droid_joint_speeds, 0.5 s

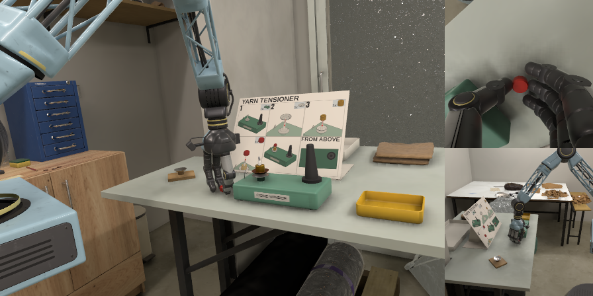R joints 13 40 32 109 -33 39 -28, 673 128 24, 0 0 -100, 39 92 1, 23, tips 0 -22 176, 30 17 177, 0 24 179, -30 18 177. Torso joints 497. Camera 43 -577 321, 66 73 -19, 72 -68 -10

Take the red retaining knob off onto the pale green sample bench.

[-0.01, 0.00, -0.01, 0.00, 0.01, -0.01, 0.03, 0.84, 0.000, -0.010, 0.002, 0.000, 0.003, 0.000, 0.000, 0.017, 0.004, 0.000, 0.003, 0.000, 0.000]
